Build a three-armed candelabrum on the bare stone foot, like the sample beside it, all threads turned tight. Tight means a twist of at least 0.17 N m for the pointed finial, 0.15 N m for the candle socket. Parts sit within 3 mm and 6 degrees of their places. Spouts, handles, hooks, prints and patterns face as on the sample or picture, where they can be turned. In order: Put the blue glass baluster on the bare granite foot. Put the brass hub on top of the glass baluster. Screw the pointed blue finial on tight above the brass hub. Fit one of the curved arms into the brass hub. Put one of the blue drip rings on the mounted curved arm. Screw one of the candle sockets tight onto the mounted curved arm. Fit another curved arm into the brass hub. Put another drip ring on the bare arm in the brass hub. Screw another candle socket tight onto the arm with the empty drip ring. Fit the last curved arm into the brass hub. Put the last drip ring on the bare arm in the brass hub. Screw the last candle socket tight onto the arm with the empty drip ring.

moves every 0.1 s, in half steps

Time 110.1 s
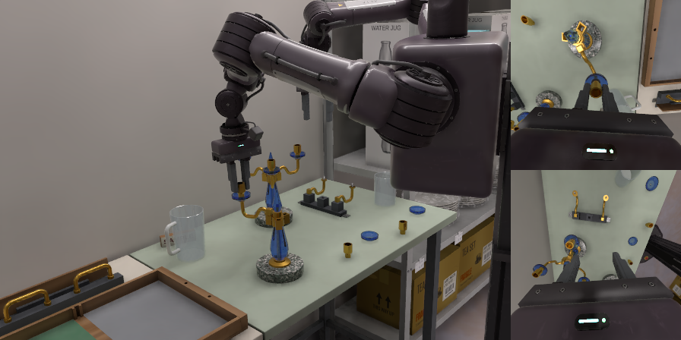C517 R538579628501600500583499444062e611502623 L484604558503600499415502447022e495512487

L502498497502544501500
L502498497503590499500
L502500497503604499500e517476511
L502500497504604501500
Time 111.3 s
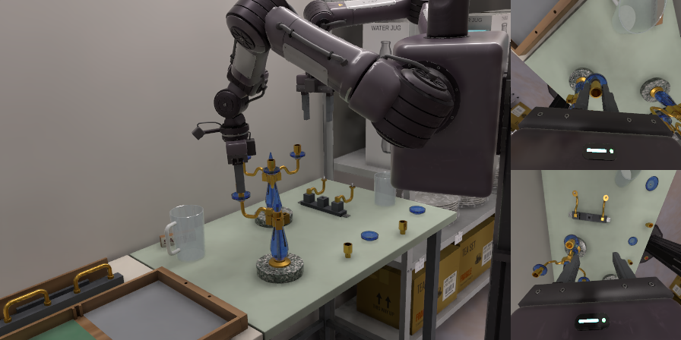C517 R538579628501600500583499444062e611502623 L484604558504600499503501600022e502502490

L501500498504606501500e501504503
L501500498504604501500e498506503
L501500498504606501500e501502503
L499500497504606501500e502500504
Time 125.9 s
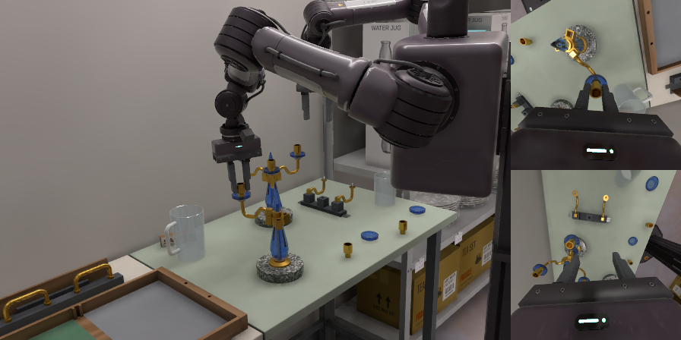C517 R538579628501600500583499444062e611502623 L484605558504600499402503480022e496510488

L501500496504606501500
L501500498504606501500e521474515
L501500498503602502500
L501500498503576502500
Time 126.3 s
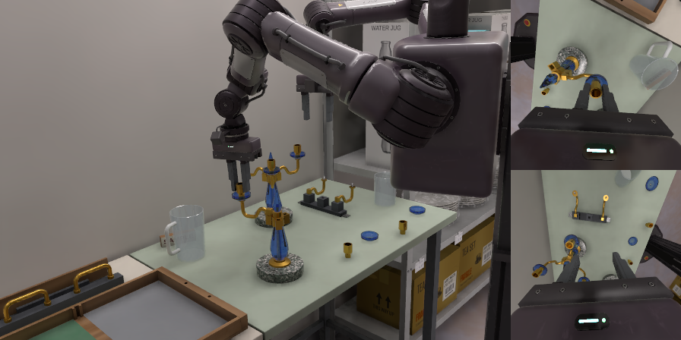C517 R538579628501600500583499444062e611502623 L484605558504600499416503554021e500504489

L499500497502550501500
L499500497502538501500
L499500497503534502500
L501500496503534502500e499504502
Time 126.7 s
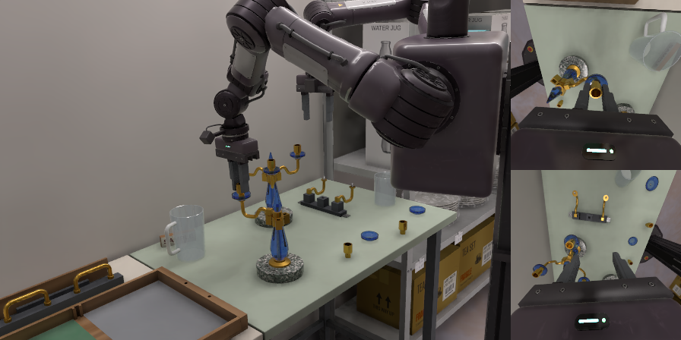C517 R538579628501600500583499444062e611502623 L484605558504600499436503577021e501502490

L499500497503540502500
L501500498503564502500e501504506
L501500498503592502500e501504506
L501502498504604501500e499506504
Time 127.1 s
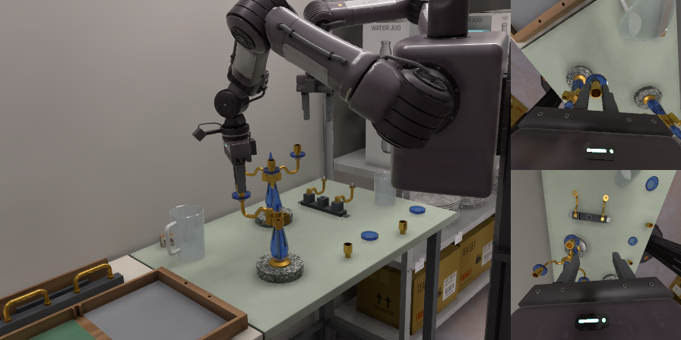C517 R538579628501600500583499444062e611502623 L484605558504600499478502597021e502502490

L501502498504606501500e499504504
L499500497504606501500e499504504
L499500497504600501500e499504502
L501500498504576501500
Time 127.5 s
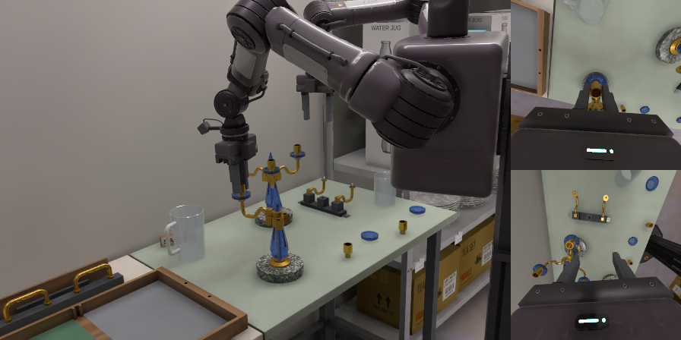C517 R538579628501600500583499444062e611502623 L484605558504600499560499580021e502502490

L501500498503550502500e499504502
L499500497503538502500
L499502497503534499500
L499502497502534501500e501504506
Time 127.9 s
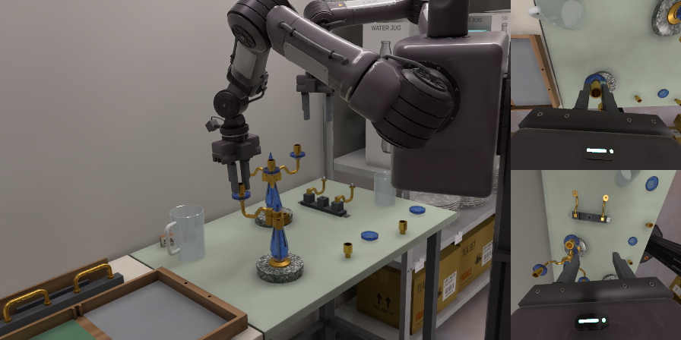C517 R538579628501600500583499444062e611502623 L484605558504600499581497558021e502502490

L501500498503540502500e496508502
L501500498504564501500e499504502
L499500497504592501500e501504503
L499500497504604501500e499504502
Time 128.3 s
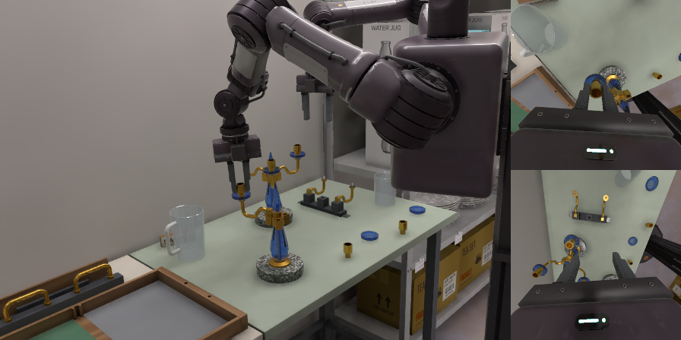C517 R538579628501600500583499444062e611502623 L484605558504600499600496505021e502502490

L501500498504600501500e498506503
L501500498504576501500
L499500497503548502500
L501500496502536501500e498506503
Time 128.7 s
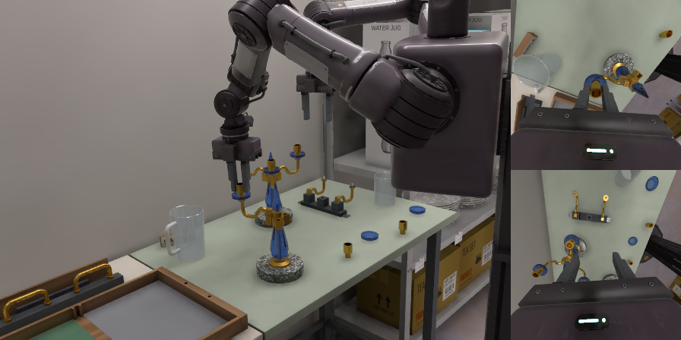C517 R538579628501600500583499444062e611502623 L484605558503600499589497454021e502501490

L501500498502536501500
L501500498503536499500e498506503
L499500497502540501500e496508502
L501500498504564501500e499504504
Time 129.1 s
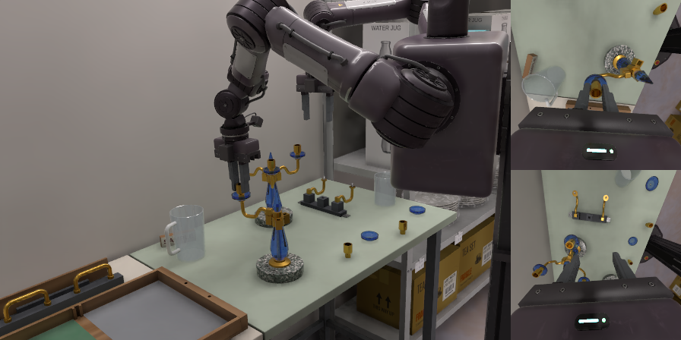C517 R538579628501600500583499444062e611502623 L484605558503600499574497433021e502502490

L501500498504592501500e502500504
L501500498504604501500
L499500497504598501500
L502500497503562502500
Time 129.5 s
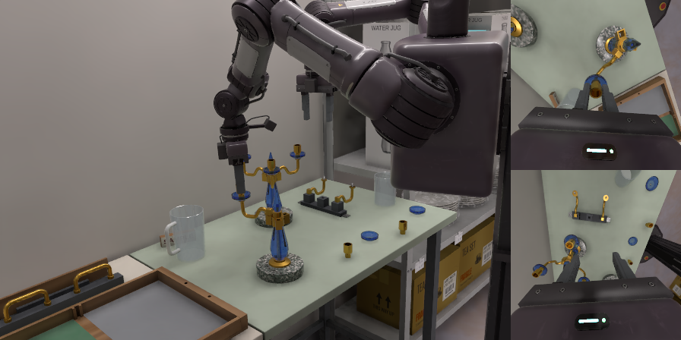C517 R538579628501600500583499444062e611502623 L484605558503600499505499400021e504499491

hold
L499500497500502500500
hold
hold
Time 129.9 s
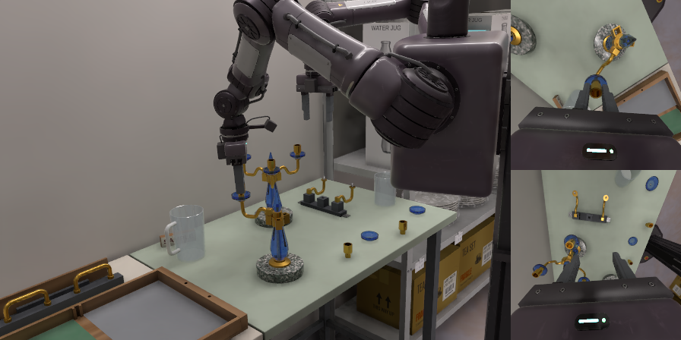C517 R538579628501600500583499444062e611502623 L484605558504600499501499400021e505499492

L501500498502500501510
L501500498502500501509
hold
hold
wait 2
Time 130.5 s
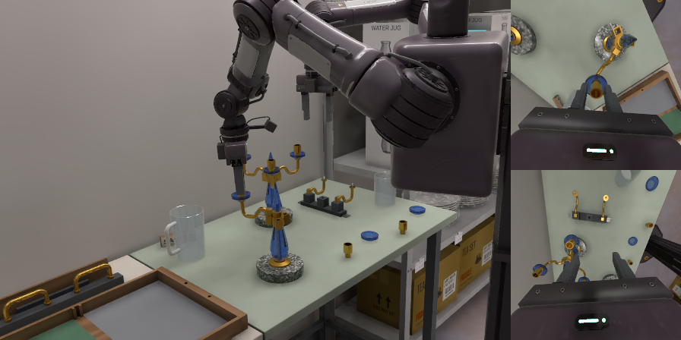C517 R538579628501600500583499444062e611502623 L484605558503600499501499400030e505499491

L502498497502492501500
L502498497499454502500
L501498496497414501500
L499498497497396501500
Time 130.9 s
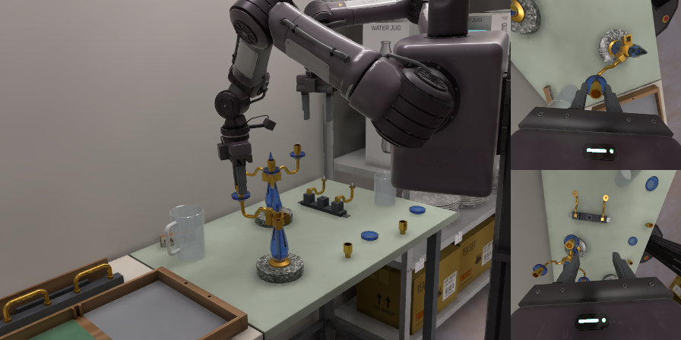C517 R538579628501600500583499444062e611502623 L484605558503600499535498406030e502501490

L499500497497394501500
L502500497497394501500
L502498497497394501500
L502498497497394501500
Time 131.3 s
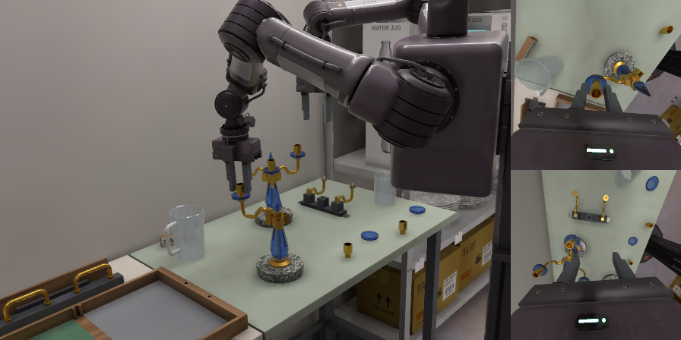C517 R538579628501600500583499444062e611502623 L484605558503600500588497453030e497507488

L502500497497394501500
L501500496497394501500
L502500497497394501500
L501498498497394501500e498514506
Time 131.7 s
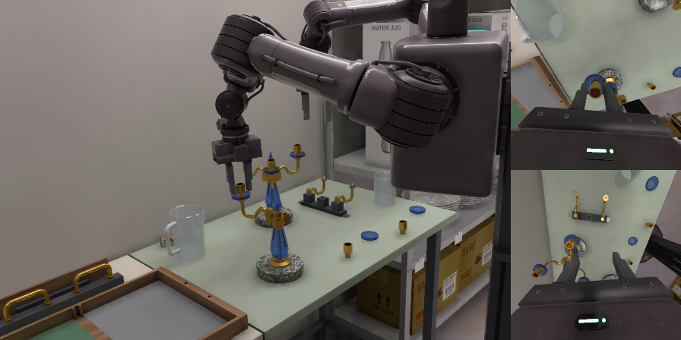C517 R538579628501600500583499444062e611502623 L484605558503600500591497542030e494514486

L501498498497394501500e503504509
L502498497496394502500e503502507
L502500497497394501500e504498508
L502498497497394501500e503502507
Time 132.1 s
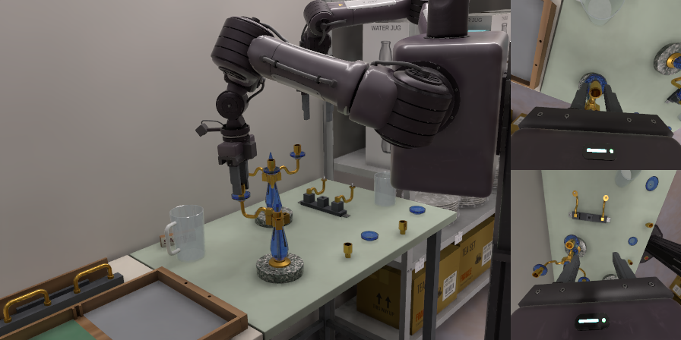C517 R538579628501600500583499444062e611502623 L484605558503600500531499595030e494514487

L501498496497394501500e501504506
L501500496497394501500e501504506
L502498497497394501500e501504506
L501498498497394501500e503502507
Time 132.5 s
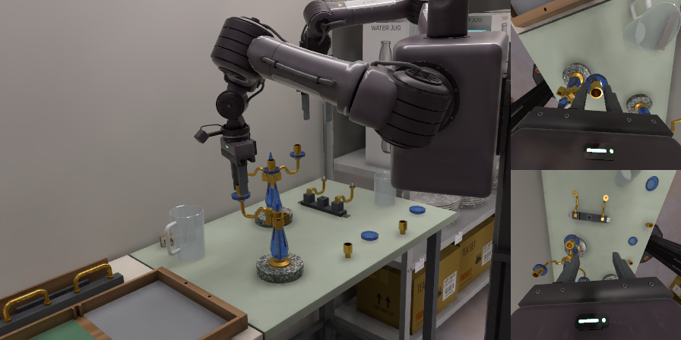C517 R538579628501600500583499444062e611502623 L484605558503600500452502587030e494514487

L499498497497394501500e503502507
L502498497497394501500e501506506
L502500497497392501500e503502507
L502500497497392501500e504498508
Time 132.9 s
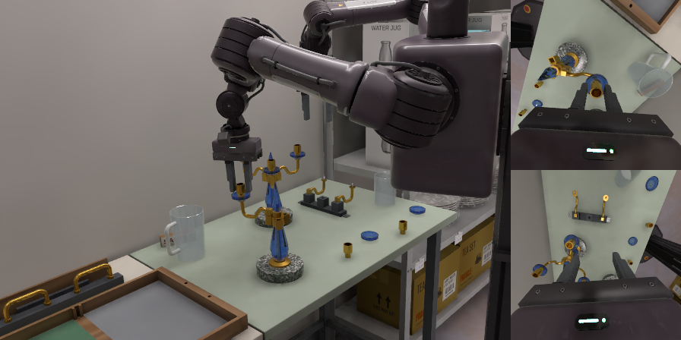C517 R538579628501600500583499444062e611502623 L484605558503600500403503524030e494514487

L502498497497394501500e501504506
L501498496497394501500e501504506
L499498497497394501500
L501498498497394501500e501506506
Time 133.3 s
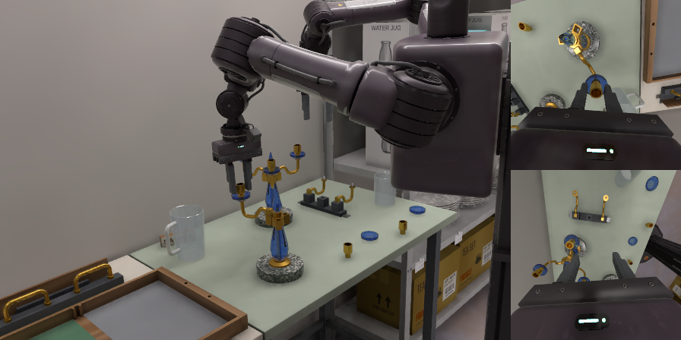C517 R538579628501600500583499444062e611502623 L484605558503600499416502445030e494515487

L502500497498402499500
L502498497500440500500
L501500496500478500500
hold
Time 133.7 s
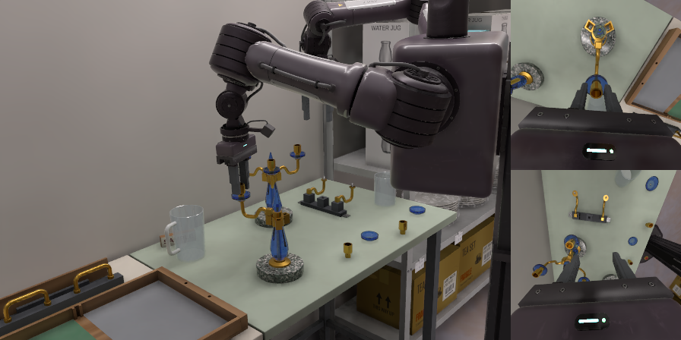C517 R538579628501600500583499444062e611502623 L484605558503600500452501413030e493516486

hold
L502498497500502500487
hold
hold
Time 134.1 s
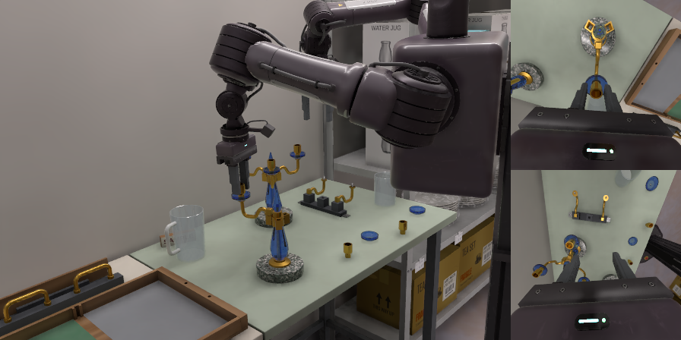C517 R538579628501600500583499444062e611502623 L484605558503600500451501413030e493516486

hold
hold
L501498498500500500493
L501498498500508500500e506494509
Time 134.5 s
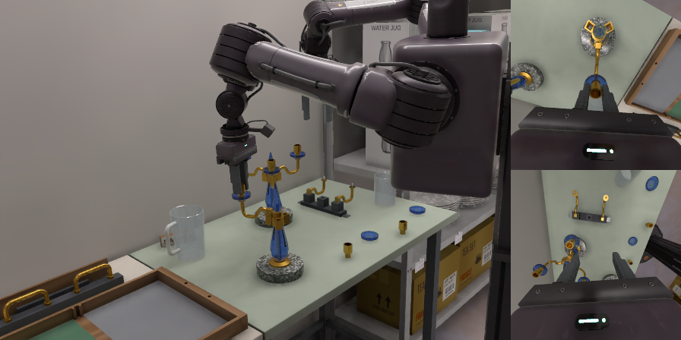C517 R538579628501600500583499444062e611502623 L484605558503600499450501413022e493516487

L502498497502546501500e509486508
L502498497503586499500
L499500497503602499500e515476510
L499500497503606499500
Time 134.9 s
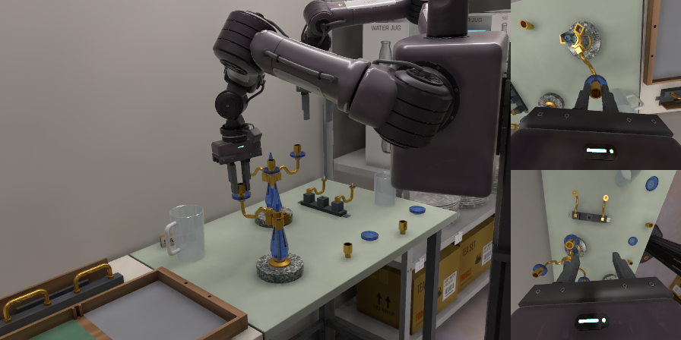C517 R538579628501600500583499444062e611502623 L484605558504600499408503460021e495512487

L501498496504606501500
L501498498504606501500e519474511
L501500498504606501500
L499500497504606501500
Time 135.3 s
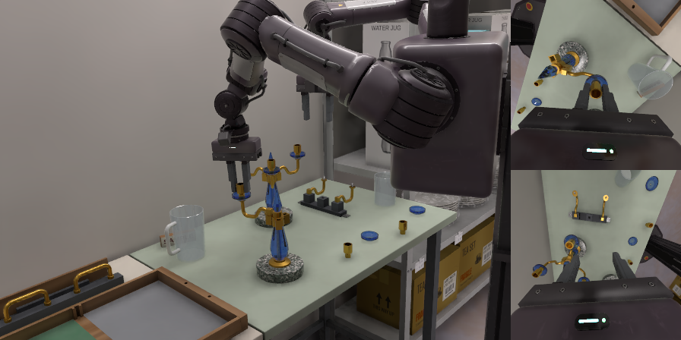C517 R538579628501600500583499444062e611502623 L484605558504600499409504540021e499506489

L501500496504606501500
L501500496503606502500e512488508
L501500496503608502500e507496507
L499500494503604502500e503502507
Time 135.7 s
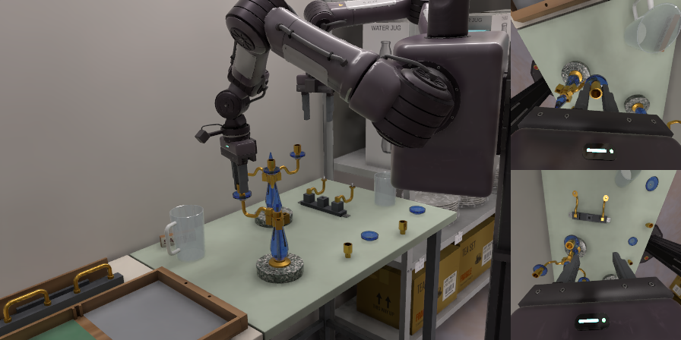C517 R538579628501600500583499444062e611502623 L484605558503600500466501594022e501502490

L501498496500482500500e501504506
hold
hold
L505498503503496499504
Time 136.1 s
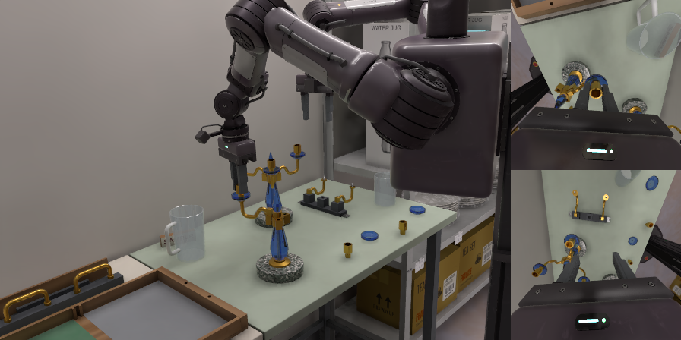C517 R538579628501600500583499444062e611502623 L484605557503600499451502587021e501502490

hold
L503498502503496499490
L503500502503502499500
L503500502503508499500
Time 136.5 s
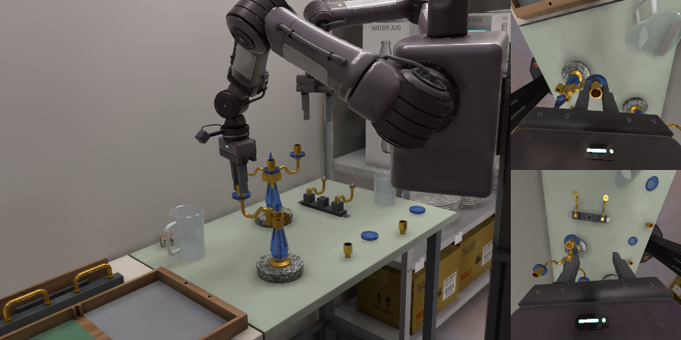C517 R538579628501600500583499444062e611502623 L484605558504600499454502589021e502502490

L503500499503518499500
L501500498503528499500
L499500494502532501500e496508502
L498500492501534503500
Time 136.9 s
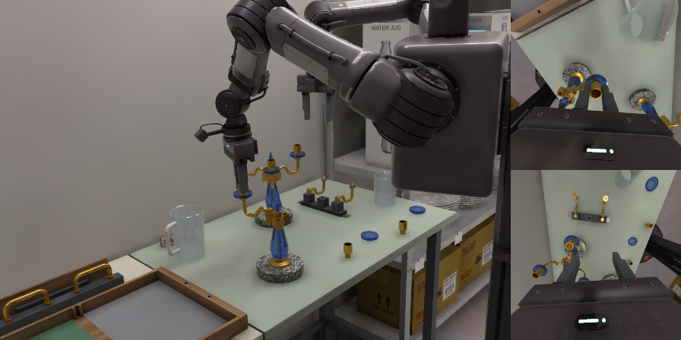C517 R539579628501600500583499444062e611502623 L485605559504600501469501595021e501502490

L497500491500524500500
hold
hold
hold
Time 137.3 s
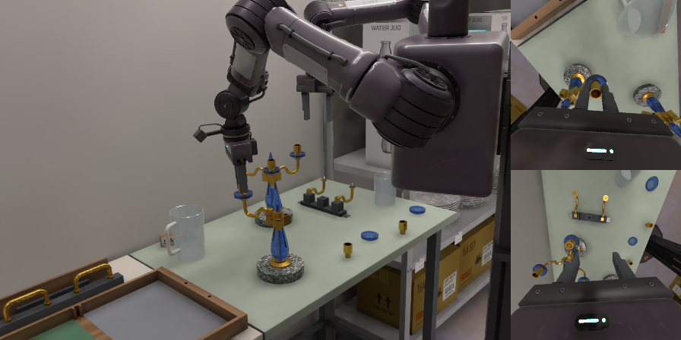C517 R538579628501600500583499444062e611502623 L485605559505600501478500597021e501502489

L499498497500500500500
hold
hold
hold
L502498497500500500500
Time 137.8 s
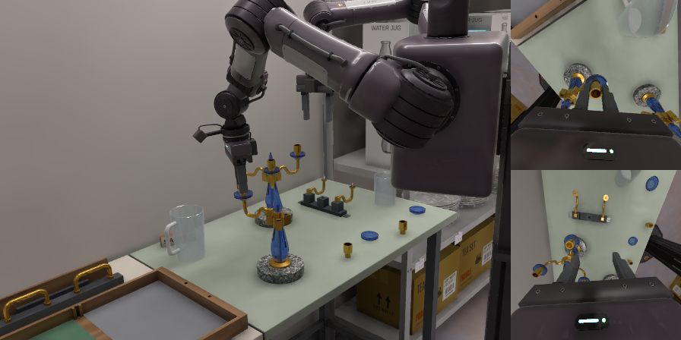C517 R538579628501600500583499444062e611502623 L485605559506600501477500597021e501502489

hold
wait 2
L501498498500500500514
hold
hold
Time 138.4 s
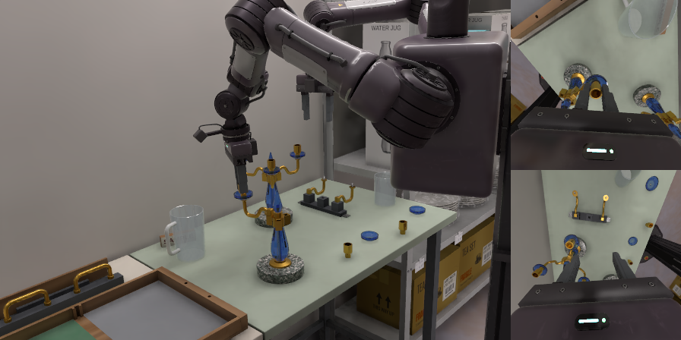C517 R538579628501600500583499444062e611502623 L485605559505600501477501597021e501502490

hold
hold
hold
hold
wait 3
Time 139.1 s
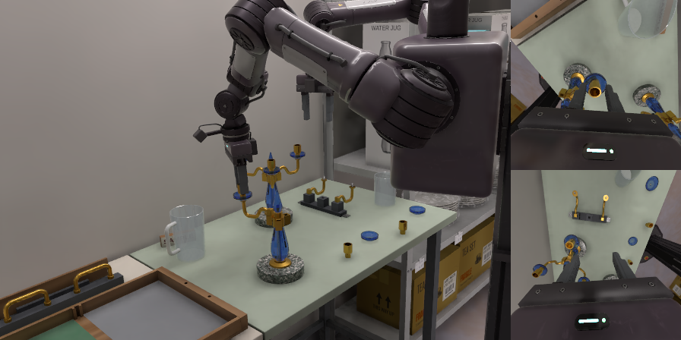C517 R538579628501600500583499444062e611502623 L485605559506600501477501597035e501502490

L501500496501504503500
L502500494499504504500
hold
hold
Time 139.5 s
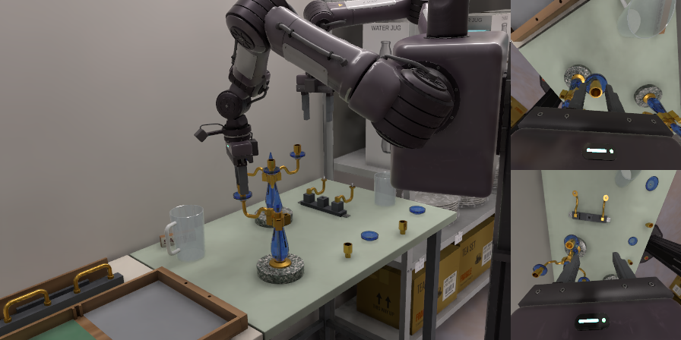C517 R538579628501600500583499444062e611502623 L485605558504600500479501598035e501502490

R501502498500500500472 L499494497
R500518500499502502500 L498480496
R499536502497504505500 L496464495
R496542509494504505500 L496454492
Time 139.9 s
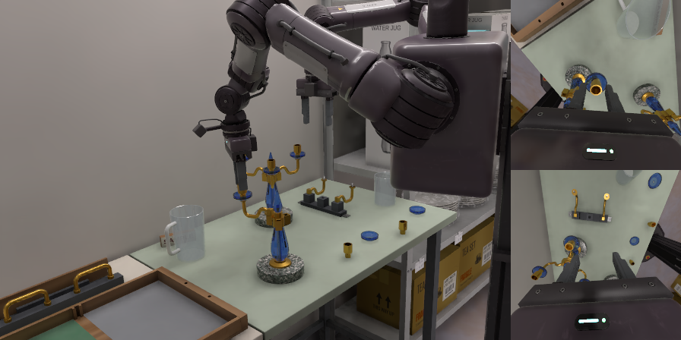C517 R538583628499600498582500443062e612505624 L484601558504600500478500598035e502500489

R491540523494506505500 L497454486
R487532544495506507500 L491466460
R487524561494506508500 L484480431
R492518565493506507500 L477486407
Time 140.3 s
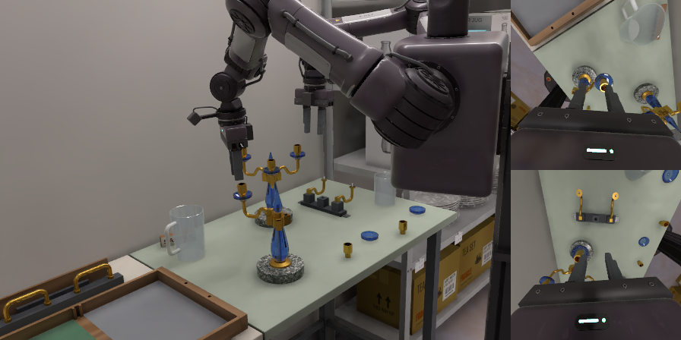C517 R535591639494600493580501439034e611509626 L482594550503600500478500598035e501495480

R497518558494506505500e488526511 L475486391e471498408
R498530545495506507500e490540515 L475486384499500502500e471508398
R501550534494506508500e494548515 L474486383e477514395
R501576527492506509500e494560515 L474484383499502502500e492510398
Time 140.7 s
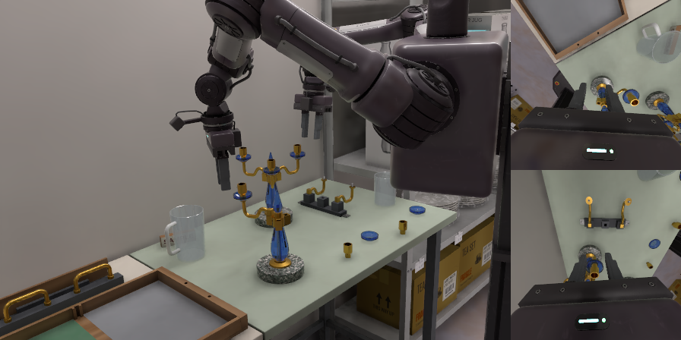C517 R534599650489599488577501436034e610517629 L476591525503600501478500598035e496495456

R499598523490508508500e490564515 L474486383e504506401
R498606521489510509500e488562511 L474486385500500500500e506518402
R497602515490510510500e485554507 L473486384
R498586506492508509500 L472486382499500502500
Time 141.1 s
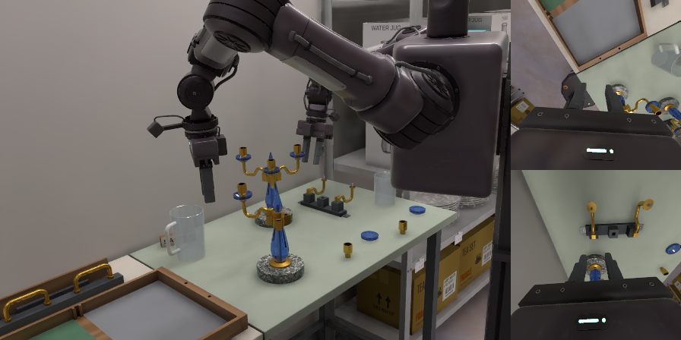C517 R534622655482596481572500431034e608531631 L470588500502600501479499598035e498498432

R499568502493506507500 L474484383
R499548497497504505500 L476486389
R501528496498502503500 L477486399
R499512497 L480482416499500502500
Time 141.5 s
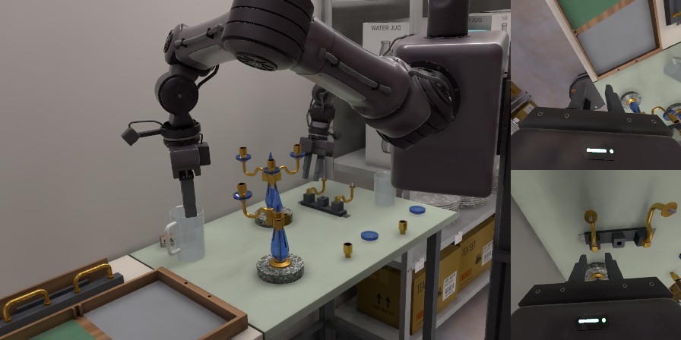C517 R534634655478595477570500429034e606536632 L464584476501600501479499598035e505502415

L485478434
L489476456
L495480475
L501488488
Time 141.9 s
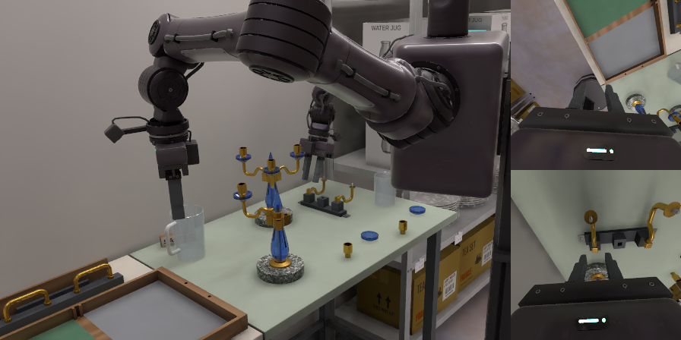C517 R533635655477595477570500429034e606536632 L461580466501600501479499598035e509504409

Le501490506
hold
hold
L501500498
hold
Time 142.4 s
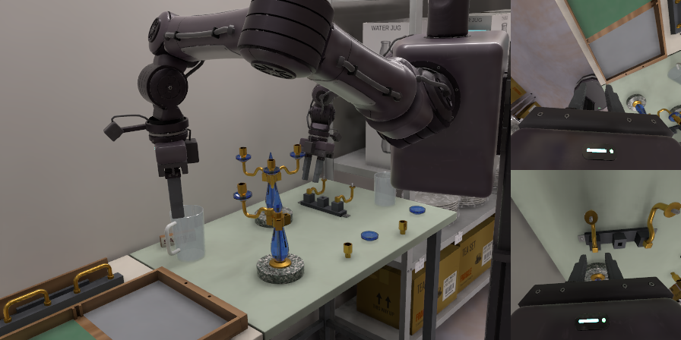C517 R533635655477595477570500429034e606536632 L461580465501600501479500598035e509503409

R501498496
R499498494 L501500498
hold
hold
hold
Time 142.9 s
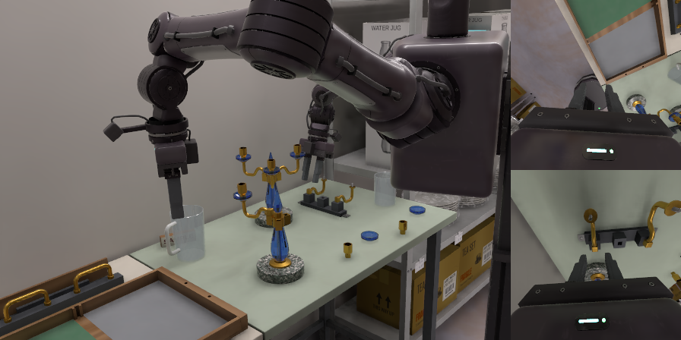C517 R533635655477595477570500429034e606536632 L461580465501600501479500598035e509504409

R501510498500502500500
R501522498
R501530498
R500532500
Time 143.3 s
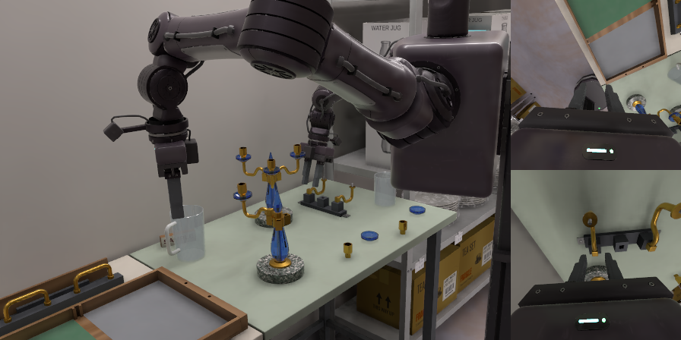C517 R533639655477595477569499428034e605537632 L461580465501600501479500598035e509504409

R502526501
R501516498
R502506497
hold
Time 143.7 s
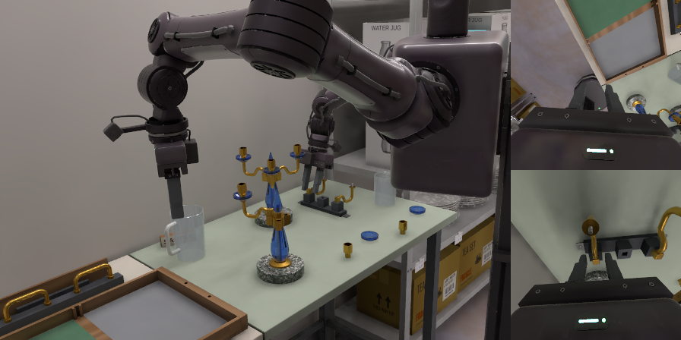C517 R533644655477595477569499428034e603539632 L461580465501600501479500598035e509504409

hold
hold
R500498500500500500474
hold
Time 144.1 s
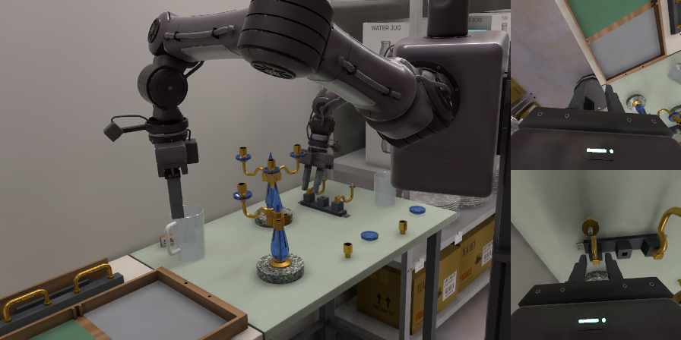C517 R533644655477595477569499428034e603539632 L461580465501600501479499598035e509504409

hold
hold
hold
hold
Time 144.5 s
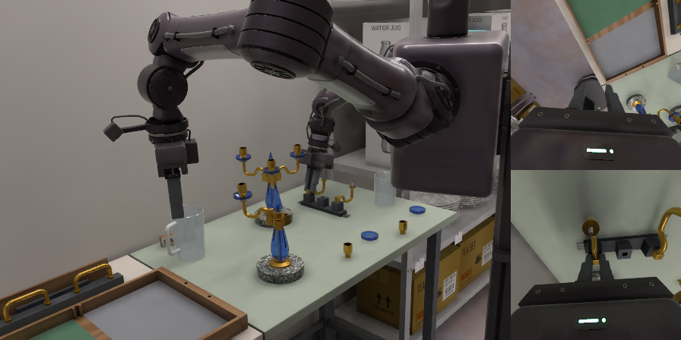C517 R533644655477595477569499428012e603539632 L461580465501600501479500598035e509504409

R502486497
R502468497
R501450498502498501500
R499440497502494501500
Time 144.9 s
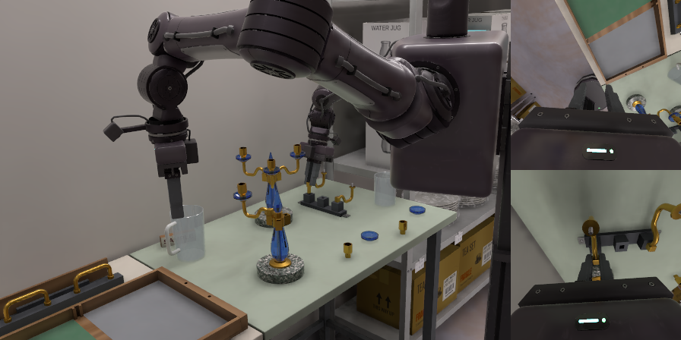C517 R533636655477595478570500429012e606537632 L461580465501600501479500598035e509504409

R497424498505484503500
R492406497511468505500
R489392498515454503500
R486382495518448502500
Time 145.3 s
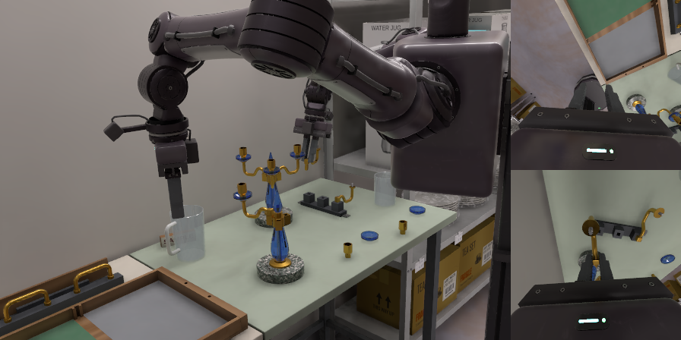C517 R531615655480596480587508451012e608531631 L461580465501600501479500598035e509504409

R483378493517444504500
R478382493517444504500e468446490
R464398490515446503500e447442486 L501498498
R444422483513450502500e426450481
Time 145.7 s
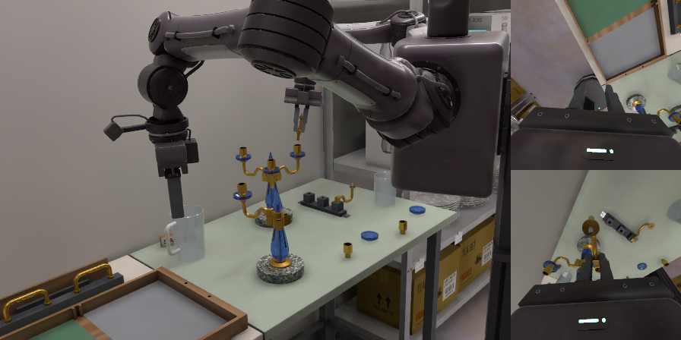C517 R524591653484598484599515492012e602520629 L461580465500600501479500598035e509503409

R428452468513452502500e418460478
R421480449513452502500
R430494425513450502500
R445498404512446501500
